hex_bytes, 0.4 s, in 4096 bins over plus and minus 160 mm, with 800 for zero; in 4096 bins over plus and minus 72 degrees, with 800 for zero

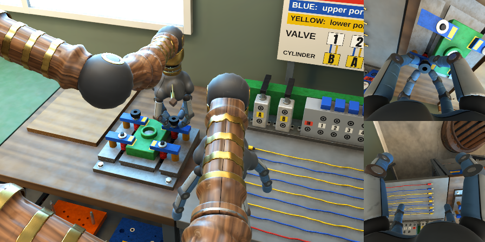R 72 730 658, 0 100 0, -34 0 94, 195, tips 0 -110 179, 109 0 179, 0 109 179, -109 0 179. L -49 842 1109, 0 100 1, -67 0 -74, 41, tips 0 31 178, 30 -1 179, 0 -30 179, -30 0 179. Base. Camera 952, -2 61 79, 100 3 0

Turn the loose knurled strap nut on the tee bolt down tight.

80080080080080080000080080080080080080080080080080080080080080080080180634BCA4800800800800800800800800800800800800800800800
